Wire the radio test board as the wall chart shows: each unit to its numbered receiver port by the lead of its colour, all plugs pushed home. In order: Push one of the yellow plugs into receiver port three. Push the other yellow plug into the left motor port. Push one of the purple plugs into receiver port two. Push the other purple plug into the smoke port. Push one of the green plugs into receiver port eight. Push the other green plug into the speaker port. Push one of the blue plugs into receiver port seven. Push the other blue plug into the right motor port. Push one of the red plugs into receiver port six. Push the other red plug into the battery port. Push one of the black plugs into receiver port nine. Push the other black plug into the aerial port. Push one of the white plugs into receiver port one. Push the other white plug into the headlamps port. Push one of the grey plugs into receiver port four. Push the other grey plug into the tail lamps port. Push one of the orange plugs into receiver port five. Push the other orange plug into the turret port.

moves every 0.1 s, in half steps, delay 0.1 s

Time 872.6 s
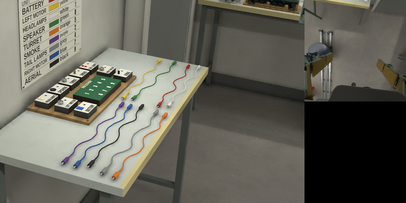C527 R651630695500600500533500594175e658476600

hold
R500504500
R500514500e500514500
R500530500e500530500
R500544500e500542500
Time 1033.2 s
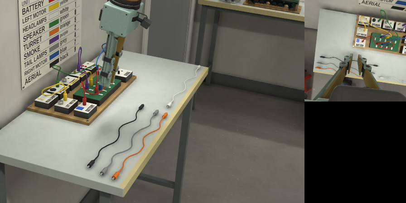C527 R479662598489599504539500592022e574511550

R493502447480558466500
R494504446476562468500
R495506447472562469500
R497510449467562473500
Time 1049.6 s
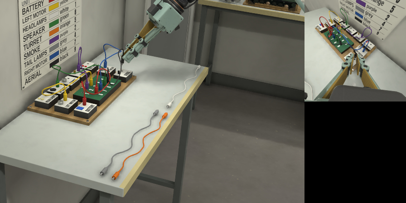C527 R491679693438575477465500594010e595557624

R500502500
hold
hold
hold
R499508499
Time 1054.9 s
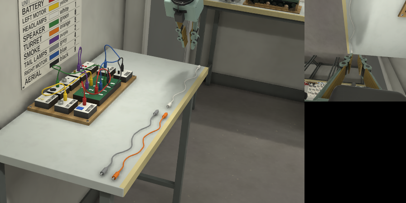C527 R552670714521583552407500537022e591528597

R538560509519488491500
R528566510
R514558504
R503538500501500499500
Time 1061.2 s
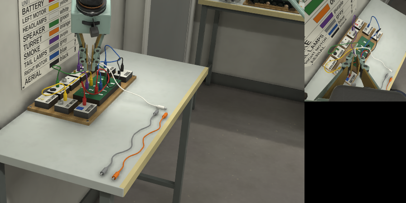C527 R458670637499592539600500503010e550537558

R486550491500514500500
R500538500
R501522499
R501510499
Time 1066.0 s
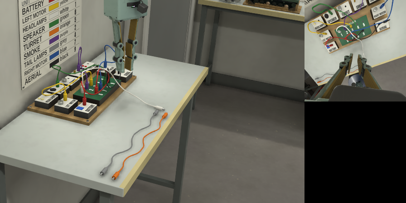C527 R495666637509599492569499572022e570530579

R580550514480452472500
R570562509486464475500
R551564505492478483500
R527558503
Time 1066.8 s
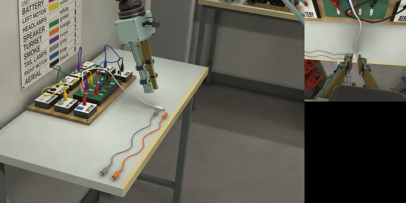C527 R513684639531594486541500591022e564543587

hold
hold
R504502496496502493500
R510506493491504481500
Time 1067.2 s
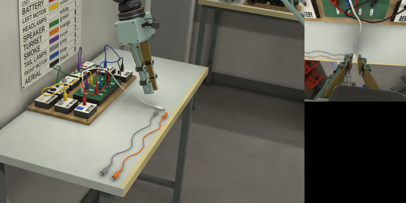C527 R513684639533593485542500591022e563544587

R515516492486504470500
R519524491482506462500
R519532491481506461500
R519538491481504461500
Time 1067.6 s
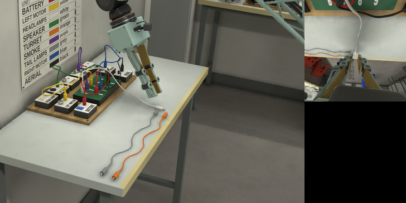C527 R516688638551582474545500589022e554563594

R515540492482502465500
R507542496484502471500
R504534499491500481500
R501526499496500490477
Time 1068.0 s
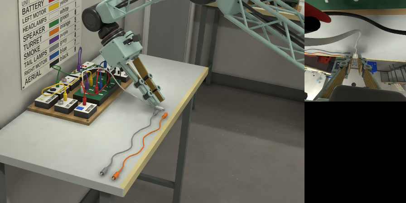C527 R518696637565568466546500589022e546586599

R501512499
R501506501500500500500
hold
R503504500
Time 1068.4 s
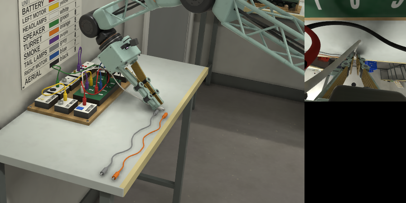C527 R518697636566567466546500589010e545589599

hold
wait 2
R501482499
R500458500
R486430499
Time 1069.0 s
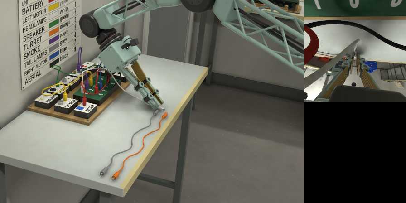C527 R518697636566567466546500589010e545588599

R469414499501498501500
R444410494504492507500
R421414491508486517500
R403426485514482530500
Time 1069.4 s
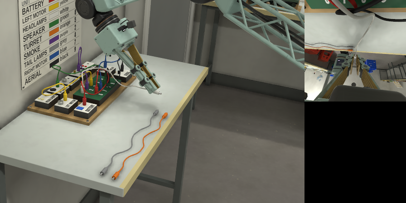C527 R512680636564570468544500590010e546580595

R396440484516480542500
R395454485517478549500
R396466486517478555500
R396476486516476559500
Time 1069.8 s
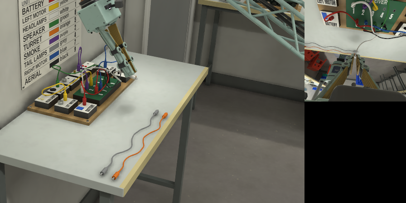C527 R489666633545588486529500596010e546559580

R399482487514476563500
R401488490512478564500
R404490490508478566500
R406492491505478565500
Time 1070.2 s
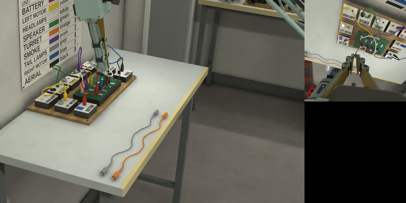C527 R468663630509600499513500599010e556539571

R408496491503480565500
R414502494500482562500
R422508498499484558500
R436510501498488551500
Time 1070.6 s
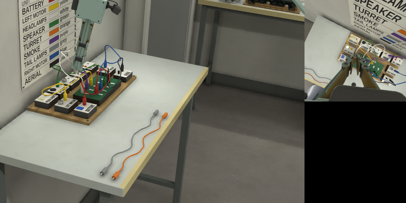C527 R451663628474597500499500600010e562531570

R446514503496490544500
R453516502497492538500
R459522502497496535500
R465524500497498532500
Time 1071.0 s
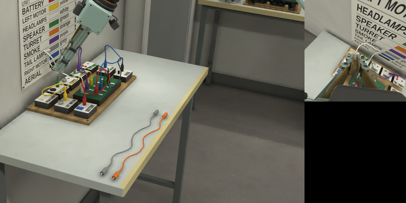C527 R437666628445583495491500600010e565532575

R472532501497500527500
R480540502497500524500
R489548502499500517500
R496550504
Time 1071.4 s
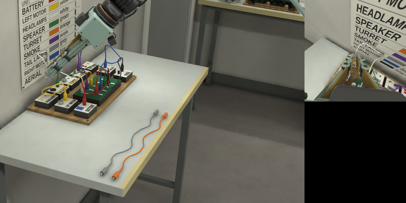C527 R432673628431572493490500600010e563538579

R500538503
R501524501
hold
hold
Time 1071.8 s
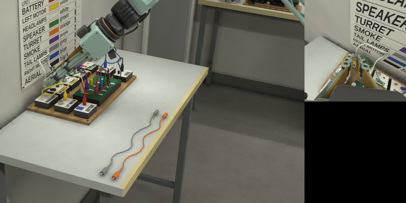C527 R432680628430571493490500600010e561541581

R500500500
hold
hold
hold
R500508500
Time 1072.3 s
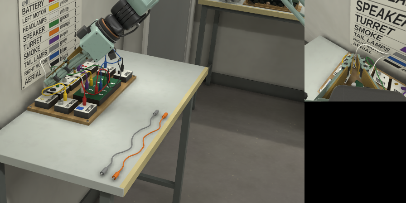C527 R432680628430571493490500600010e561541581

R500516500
R499520501499500501500
R500520500
R500518500
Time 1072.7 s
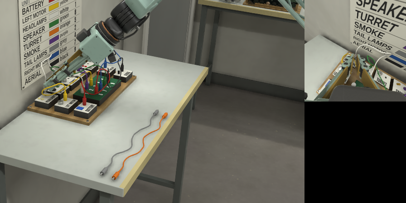C527 R432684628430571493490500600010e560543582

R500516500
R500514500
R500514500
R500518500
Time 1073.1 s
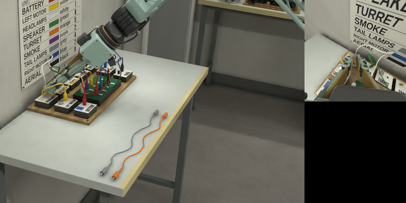C527 R432686628429570493490500600010e559545583

R500520500
R500522500
R500522500
hold
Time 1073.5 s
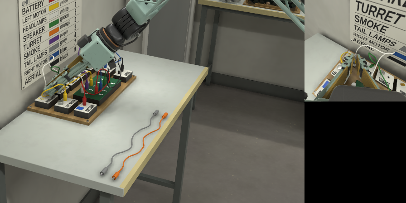C527 R432688628428569493490500600010e559546584

hold
R499506499
R499498499
hold
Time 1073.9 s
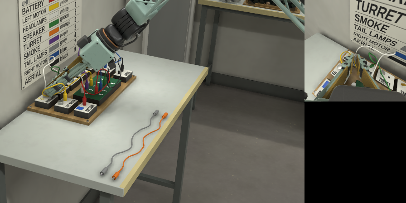C527 R432688628429570493490501600010e559546583

R500496500
hold
hold
R500496500499500499510
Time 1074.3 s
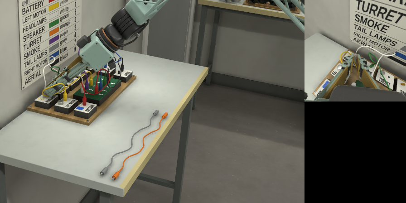C527 R432688628430571493490501600010e559546583

R500498500500500500508
hold
hold
hold
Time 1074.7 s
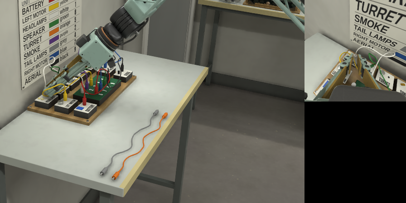C527 R432688628430571493490501600018e559546583

R500500500
R507490499
R520472501
R537446505
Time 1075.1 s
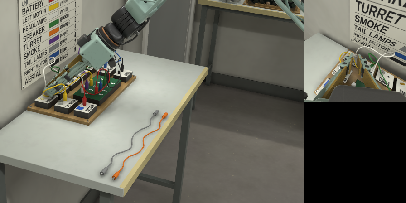C527 R433686628430571493490501600018e559545583

R551426505500500497500
R554424500500498492500
R547438492499498482500
R536454489501498475504
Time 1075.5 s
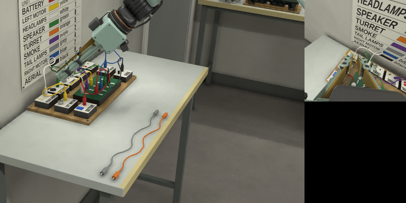C527 R443672629431573494491500600018e568533580

R532466479503500470500
R530472470503500470500
R527482459503500468500
R528486450503502465500
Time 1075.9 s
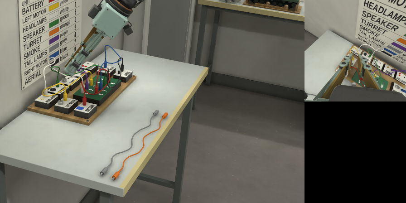C527 R450664622448585495491501600022e572523570

R531488442503506462500
R531494439502514460500
R527496440500522462500
R524500440499530463500
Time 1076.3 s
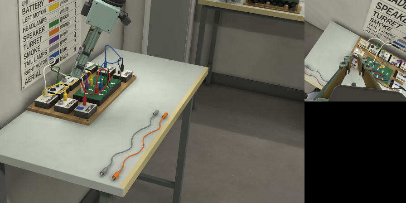C527 R456662611467594498498501600022e570520562

R525500442499538463500
R526500439496544463500
R527502435490552463500
R530504432486560461500
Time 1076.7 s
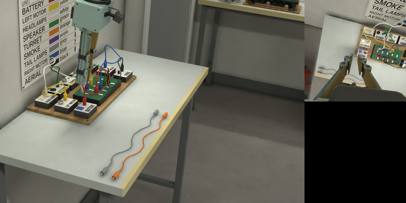C527 R461662599490600501527501596022e564521553

R533502432482564462500
R533506432479566465500
R536510435473566468500
R537512437469566472500
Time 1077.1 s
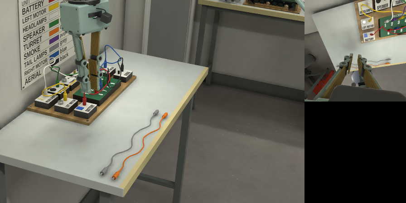C527 R469662582513598485572500569022e555528551

R540516440466568477500
R543518437464570481500
R541522438464568487500
R543526440462568491500
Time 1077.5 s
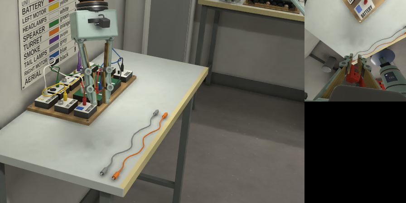C527 R478666569511590458597500526022e558529558

R546530437465570497500
R547538436469570501500
R544546441476562503500
R536554454484552503500
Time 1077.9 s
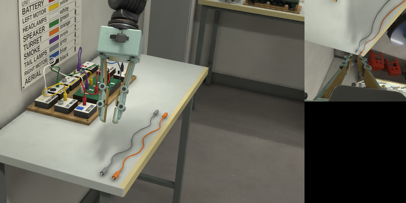C527 R487674556486579440598501478022e568522563

R524556470491532502500
R513550485497512500500
R503538497
R501522499
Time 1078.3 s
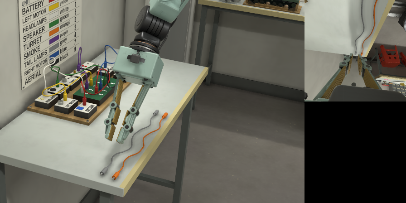C527 R490684552477576440593501464022e568524565

R500508500
hold
R500500500
hold
hold
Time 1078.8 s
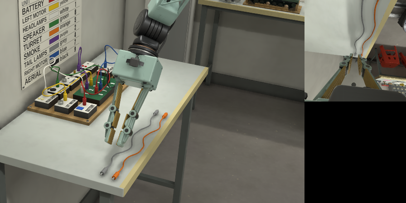C527 R490685552477577440594500465022e567524566

hold
R496502490491500502500
R491506478481500506500
R487518468468500510500
R486524461461500514500
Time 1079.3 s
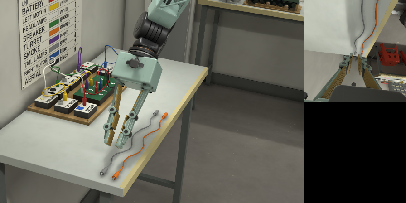C527 R489686549475571434594500465022e564530570

R486532461458502516500
R486532461458502516500
R490538471464502514500
R494538481470502511500
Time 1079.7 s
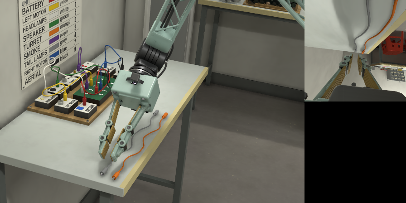C527 R486692541470551419594499465022e557544578

R498532491481502509500
R499524499491500505477
R501512499
hold
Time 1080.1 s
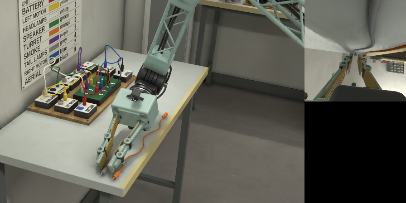C527 R485698539468537413594500465021e551558585

hold
R501504499
hold
hold
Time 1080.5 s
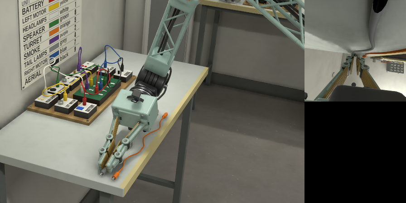C527 R485698539467537413594500465010e551559585

hold
R501480499
R500456503
R498426518504498499500
R492412539506494497500
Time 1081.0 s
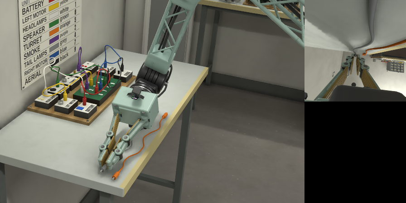C527 R486694539467537413593500464010e552555584

R484408569516480494500
R474420591526466493500
R468436596534452493500
R467452592537446496500
